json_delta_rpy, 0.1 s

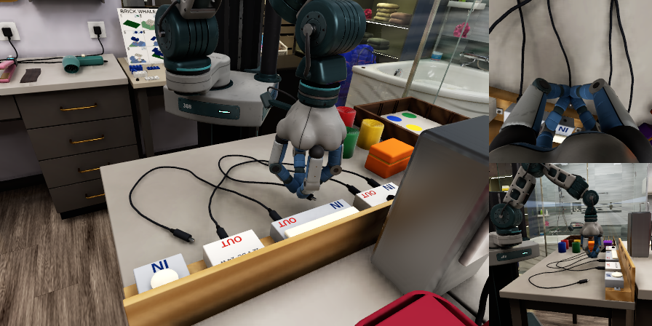R 456 333 47, 1 0 -100, -29 96 0, 6, tips 0 -11 154, 9 0 153, 0 14 155, -14 0 155. Base. Camera 908 334 360, -83 -20 -53, -26 96 5

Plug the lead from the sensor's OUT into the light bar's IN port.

{"arm": {"position": {"x": 0.1, "y": 1.7, "z": 2.8}, "rotation": {"roll": 0.0, "pitch": 0.0, "yaw": -3.4}, "grip": 0.00}}
